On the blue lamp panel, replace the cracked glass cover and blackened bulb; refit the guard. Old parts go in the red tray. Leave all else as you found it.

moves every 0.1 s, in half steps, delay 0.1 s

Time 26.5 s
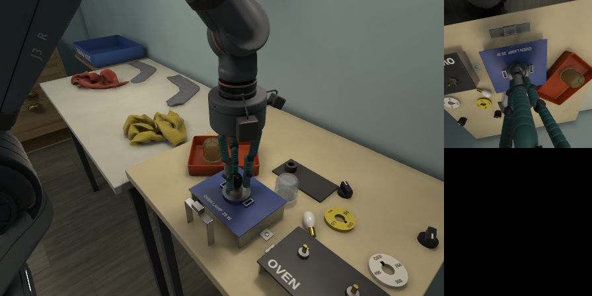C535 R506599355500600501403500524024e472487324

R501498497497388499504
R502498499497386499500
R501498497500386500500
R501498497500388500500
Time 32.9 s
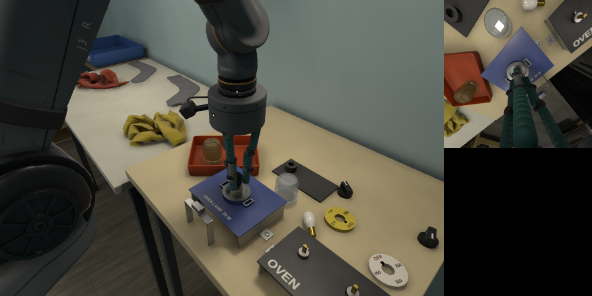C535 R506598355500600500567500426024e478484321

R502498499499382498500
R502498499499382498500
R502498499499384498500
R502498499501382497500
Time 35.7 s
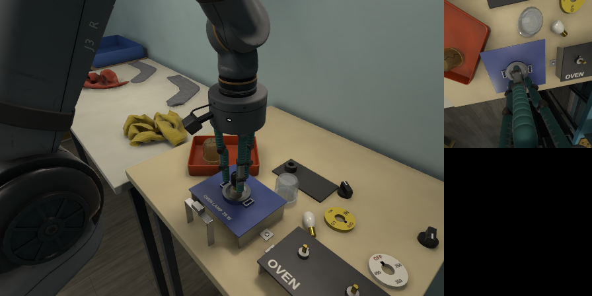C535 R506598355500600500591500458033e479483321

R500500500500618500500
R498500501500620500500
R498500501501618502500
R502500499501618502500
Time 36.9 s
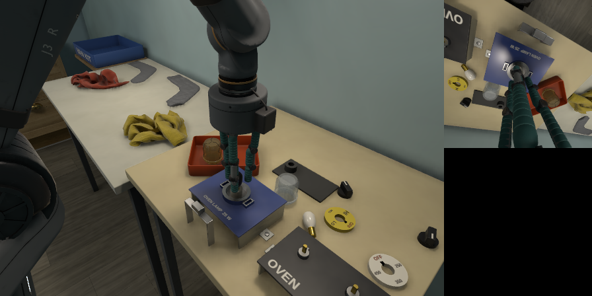C535 R506598355500600500402500478032e473486323

R500500500500414500500
R502498499499390498500
R502498499499382498500
R502498499499382498495
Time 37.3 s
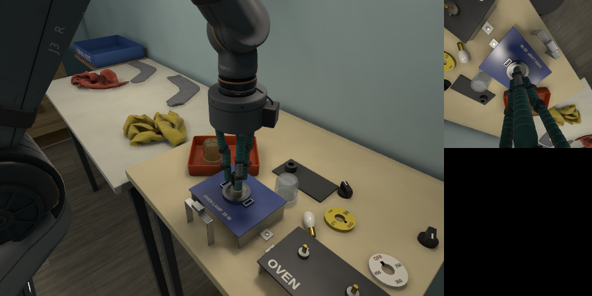C535 R506598355500600500428500430024e474485323

R502498499500382500500
R502500499500384500500
R502500499499384498500e503498498
R502500499499382498500
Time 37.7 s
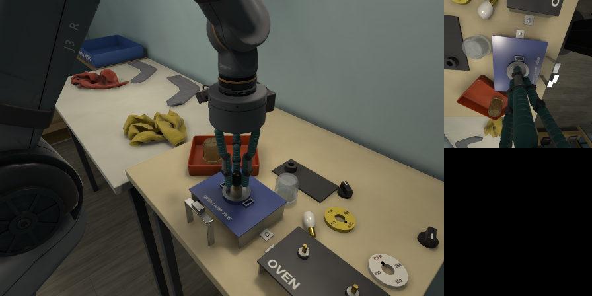C535 R506597355500600500508500400023e477484322

R502498499499382498500
R502500499499380498500
R502500499499382498500
R502500499499382498500
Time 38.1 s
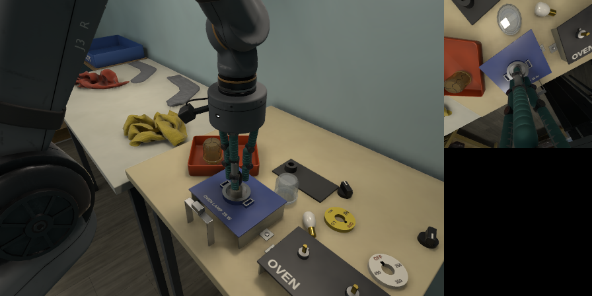C535 R506597355500600500582500443023e478483321

R502498499499384498500
R502498499499382498500
R503498501499382498500
R500500500500382500500
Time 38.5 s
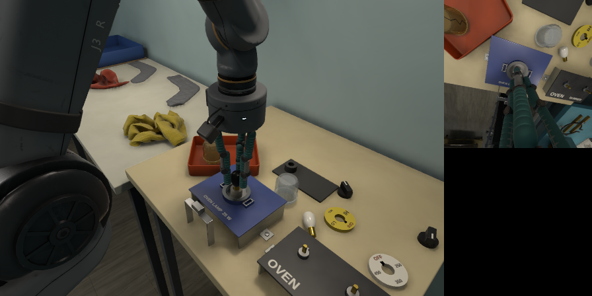C535 R506597355500600500596500528023e480483319

R500500500499382498500
R500498500499382498500
R500496500499384498500
R500498500500386500500
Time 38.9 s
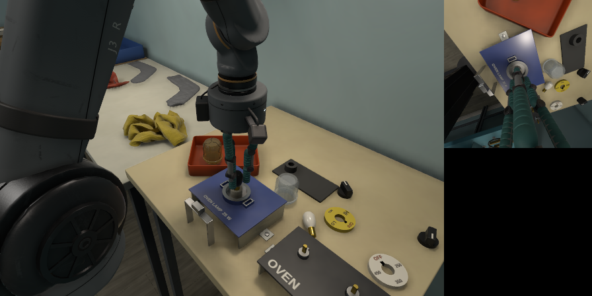C535 R506597355500600500539500592023e483483318

R500498500500402500500
R500498500500424500500
R500498500500456500500
hold
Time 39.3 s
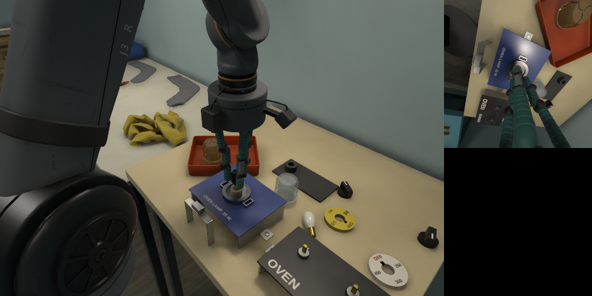C535 R506596354500600500468500595023e484483316

R500500500
hold
R500500500500500500500
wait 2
R500492500500516500500
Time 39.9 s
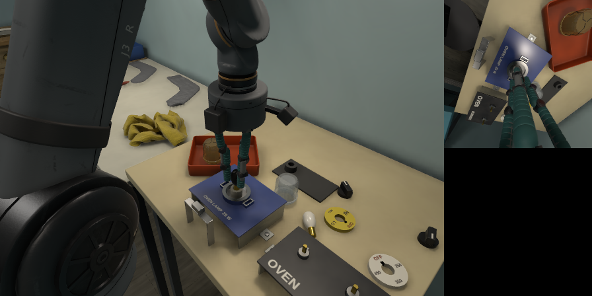C535 R506596354500600500462500592023e485483316

R501482502501536502500
R500468504502560503500e487490494
R500458512503582508500
R501460528506592517500
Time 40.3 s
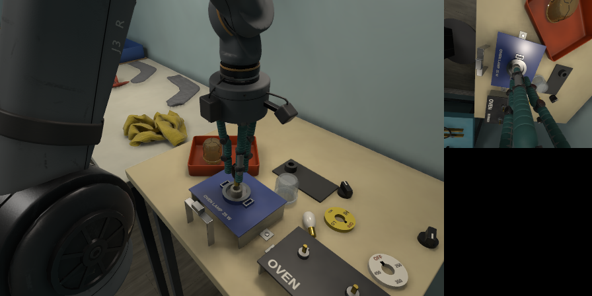C535 R506591355498600502496498600023e483482314

R501468542512592526500
R503484557512592533500
R502500567510590538500
R501512573505588542500
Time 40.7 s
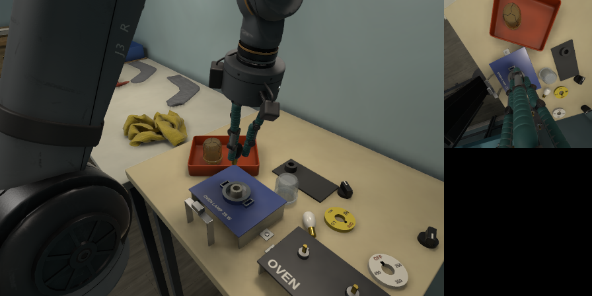C535 R506586365483598513561500579023e486482315

R501518573503588546500
R501518573498584549500
R501518573496582553500
R500520574491580556500
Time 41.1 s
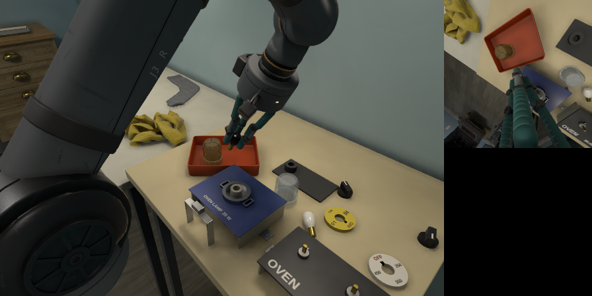C535 R506589381464589529592529526023e497492322

R500522574485576559500
R500526571484570560500
R501530565483562556500
R501540549487546544500
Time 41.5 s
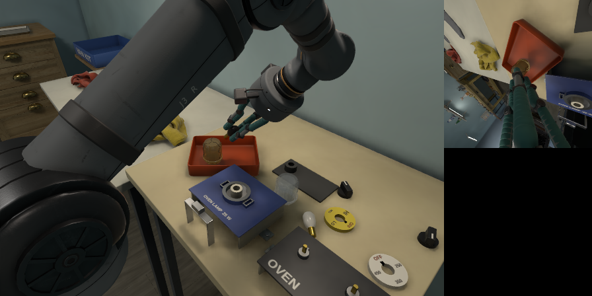C535 R506594397448574543571565473023e507507329

R499550532491528527500
R498558515496514512500
R499560503
R500550500
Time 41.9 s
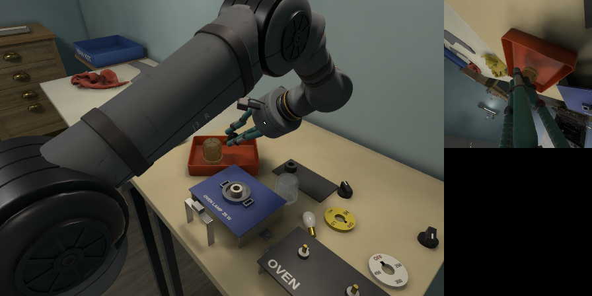C535 R506605403443567548551574457023e512521333

R500538500500500500500
R500524500
R499514498
hold
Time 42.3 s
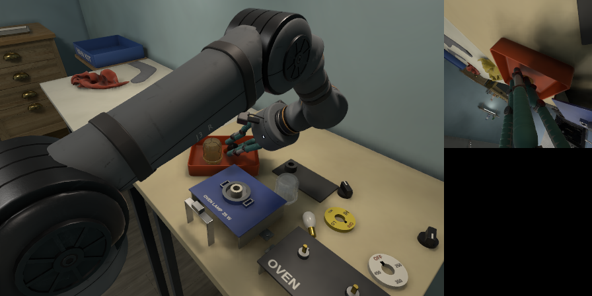C535 R506612403443567548551575457023e514527334

hold
hold
R500500500500500500516
hold
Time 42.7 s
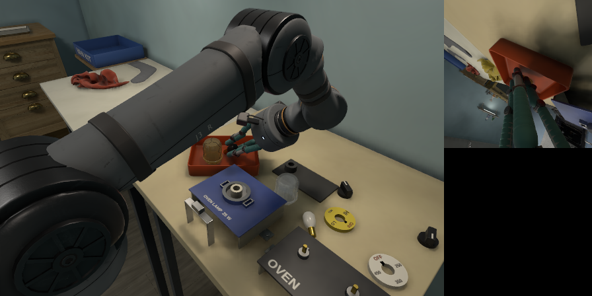C535 R506612402443567548551574457023e514527334

hold
hold
hold
hold
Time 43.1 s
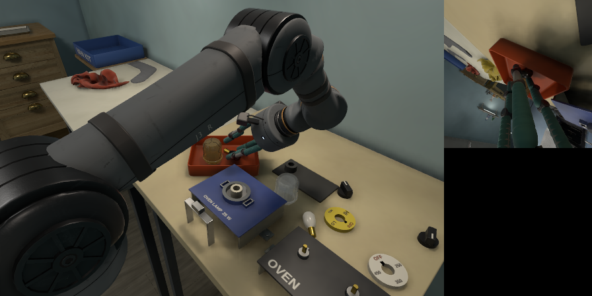C535 R506612402443567548551574457040e514527334

hold
hold
R503490498
R507476496
R511454491
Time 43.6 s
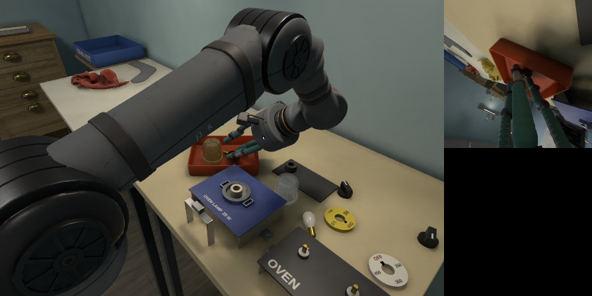C535 R506612402443567548551574457040e514526334

R514436484494502499503
R518428477485506498500
R525428465475512494500
R537446446464518492500
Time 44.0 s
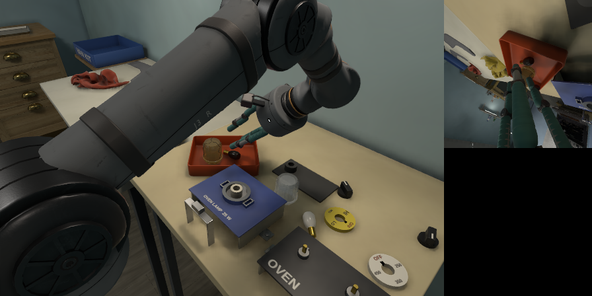C535 R509599399445570546551572452043e513517331

R548470429456522490500
R556488417455526489500
R560500412454528487500
R561504406454530484500
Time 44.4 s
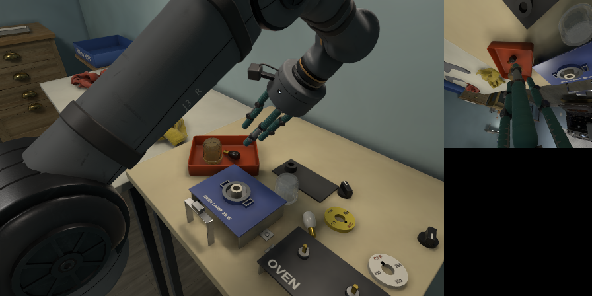C535 R519591385458585532545550426043e509505325

R561506406456530483500
R560506405458530479500
R561508406459532476500
R555520415461532475500
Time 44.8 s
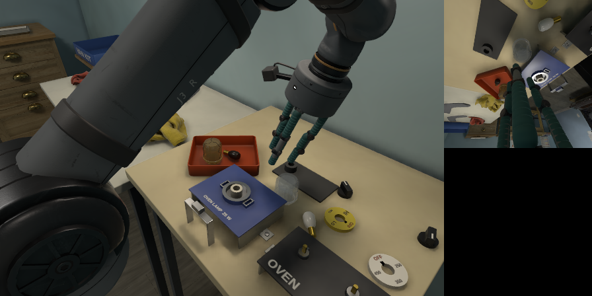C535 R532592365475596510531518407043e508501322

R549536428462532474500
R536558449468532475500
R525572468474530478500
R513562483483522485500
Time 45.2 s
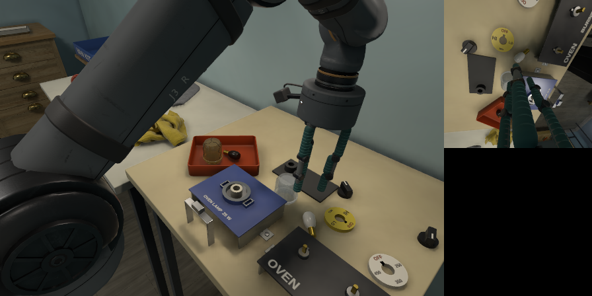C535 R543599350493599489507489401043e506501324

R506540494491514489500
R502518499497508495500
hold
hold
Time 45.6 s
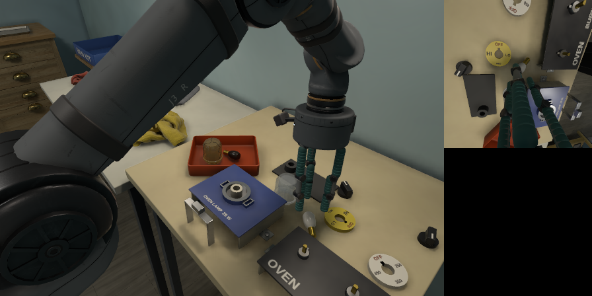C535 R544608348499598481494481402043e507506328

R500500500
hold
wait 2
R499508498500498500500
R499518498500496500500
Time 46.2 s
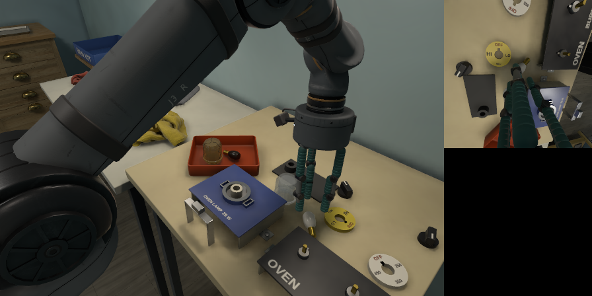C535 R544608348499598481494481402043e506506328

R500528500
R502532499499498498500
R502526499499498498500
R499516498
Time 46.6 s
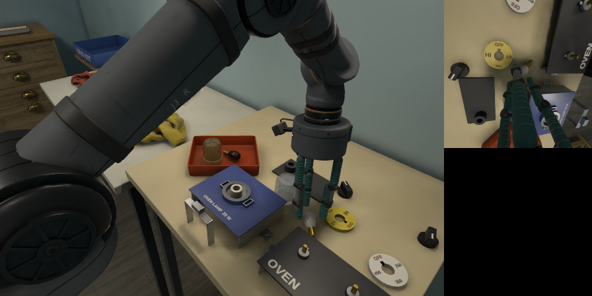C535 R544614347500598481496481402043e507508329

R500506500
hold
hold
R500500500500500500484
hold
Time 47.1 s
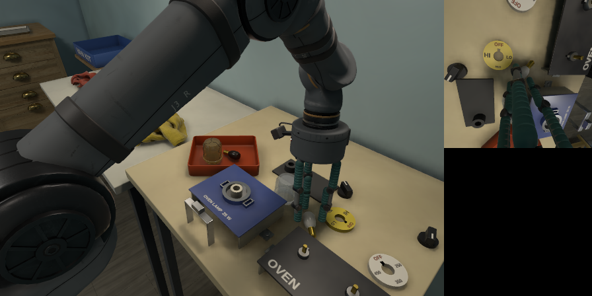C535 R544616347500598481496481402043e508510330

hold
hold
hold
hold
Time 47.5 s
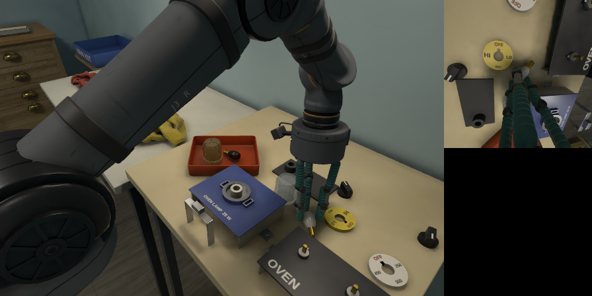C535 R544616347500598481496481402030e508510330

hold
R500502500500500500506
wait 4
R500492500
R500478500501500502500
R497454499509496506500
R491430501517490513500
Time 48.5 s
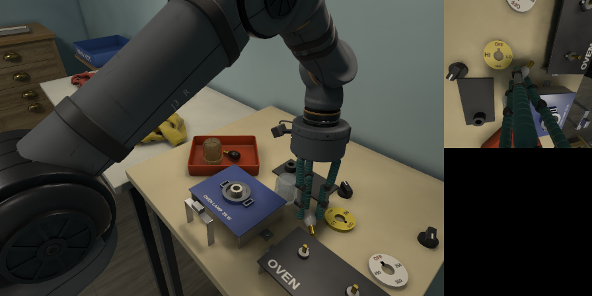C535 R544614347499598481496481402029e507508329

R481408500531482523500
R471400499546474532500e507442417
R457410504559470536500
R441428512566468536500
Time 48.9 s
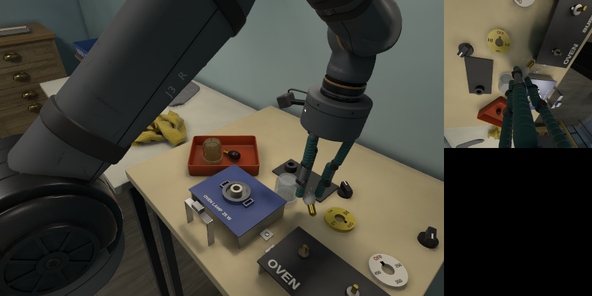C535 R540595347486599502510504401029e507496316

R427452516571468533500
R419470518575470528500
R416482518577472524500
R415488516578476522500
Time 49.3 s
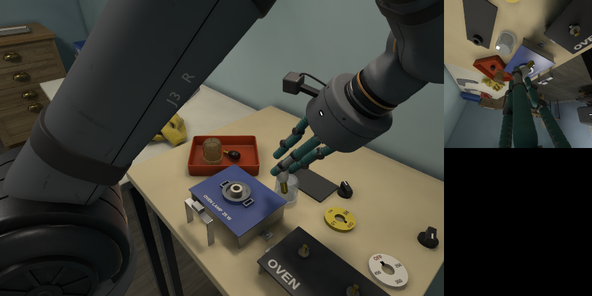C535 R525584350459580543525555420029e511490300

R427498511573482518500
R440508507562488512500
R460522504541492509500
R478530502519496504500
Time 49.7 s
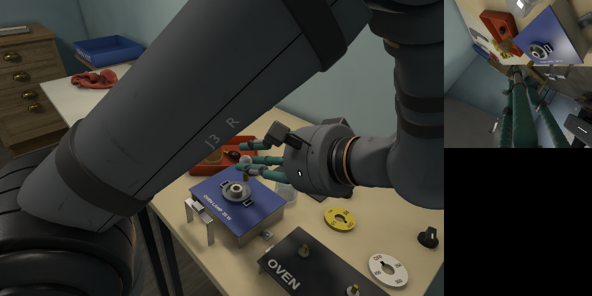C535 R510583353443544570524590464030e524499294

R491528501507498500500
R497520499
R500510500
hold
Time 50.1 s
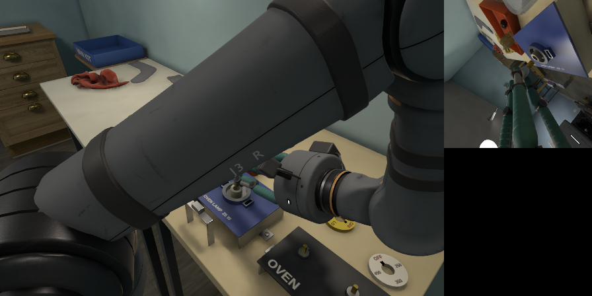C535 R507588353441535572523594473030e529507294

hold
hold
hold
R500502500499498503500
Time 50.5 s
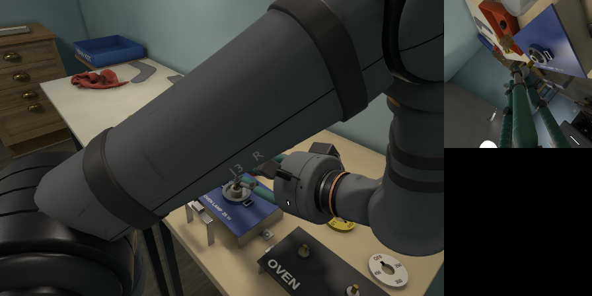C535 R507589353441536572523593473029e529507294

R499504503502498506500
R499506503
R501508502501500502500
R500508500
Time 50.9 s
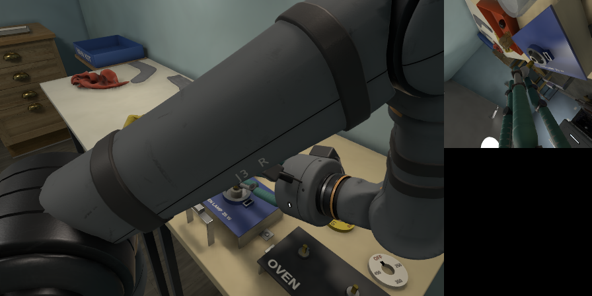C535 R507590353439534572520594473029e531510295

R498510501
R500510500
R500510500
R500510500
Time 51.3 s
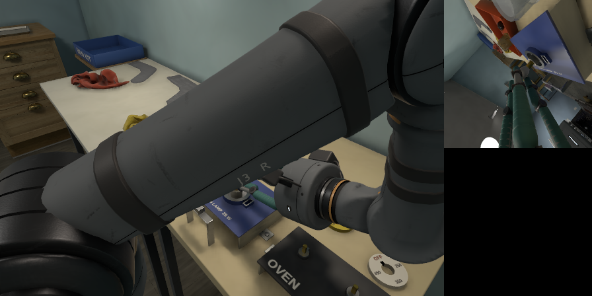C535 R507592354439533572521594474029e532511295

R500510500
R500510500
R500510500
R500510500
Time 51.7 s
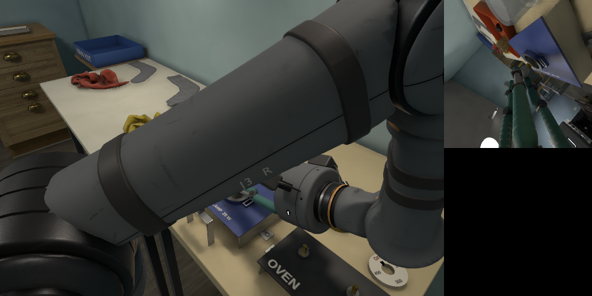C535 R507594354439533572520594473030e532513295

R500512500
R500500500
hold
hold
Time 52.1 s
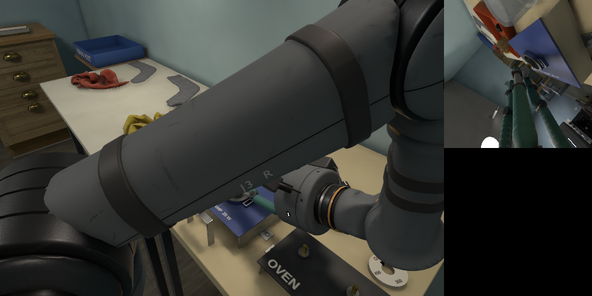C535 R507594354439533572520594473030e533514295

hold
R500500500500500500500
hold
R500500500500500500511
hold
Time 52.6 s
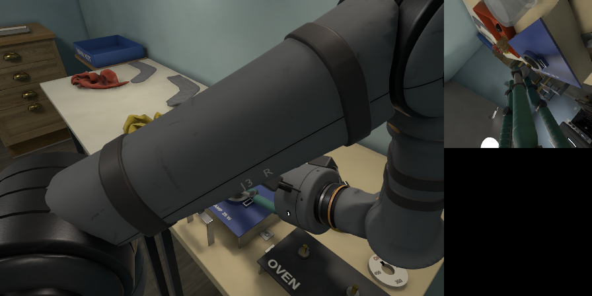C535 R507594354439533572520594473029e533514295

hold
hold
hold
hold
R500500500496500498500
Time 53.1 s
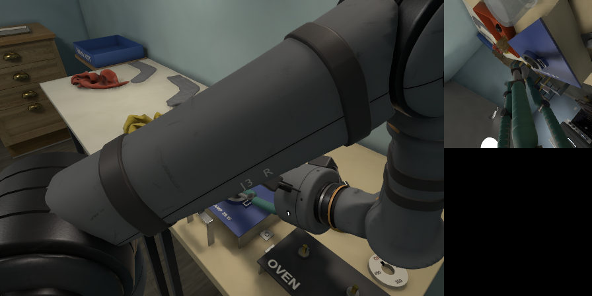C535 R507594354439533572520594473041e533514295

R500500500489500490500
R500502500478500481500
R498502501466500472500
R497502502457500466500
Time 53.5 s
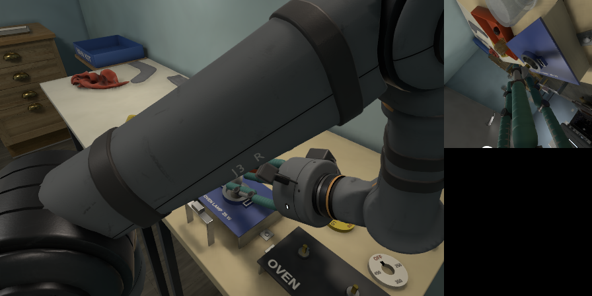C535 R507594354442544569527590466041e528507297

R496504500452498462500
R497506502451498460500
R497506502450500458500
R498506504456494457500
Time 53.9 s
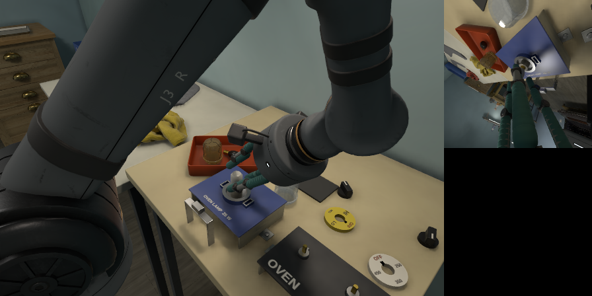C535 R506595354459578547549563440041e506489304

R498506504463480457500
R500506504477456460500
R500504504490428466500
R500504500500406469500
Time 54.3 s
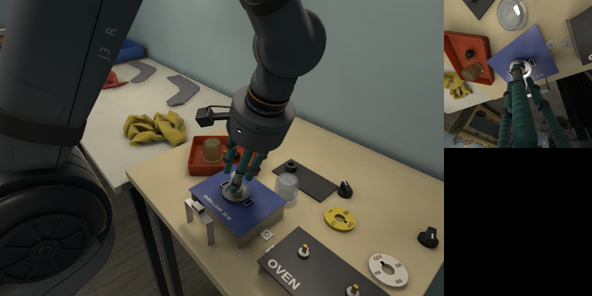C535 R506596354482596521574527438041e488483312

R499502498503392475500
R497502499503386479500
R500502500504386481500
R500502500503388482500
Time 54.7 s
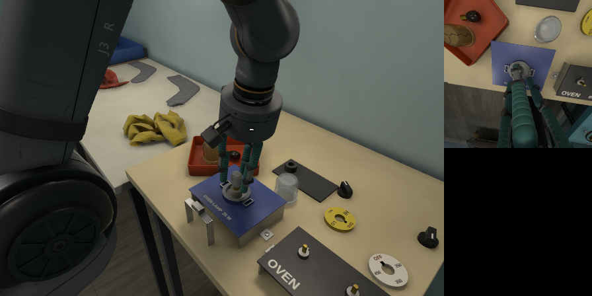C535 R506597354489599512599509510041e485482315

R500502500501386483500
R498502501499386484500
R498502501499386487500
R498502501497388488500
